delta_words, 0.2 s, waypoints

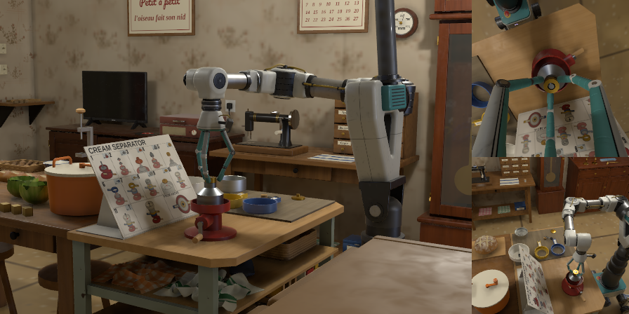R -71 350 1954, 0 100 0, -98 0 -20, 34, tips 0 -23 200, 20 12 200, -21 12 199. Base. Camera 526, 0 14 99, 100 -1 0

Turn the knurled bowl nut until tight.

R right 0 cw 1 close 21t500515496i483490494m517490494 B500500500
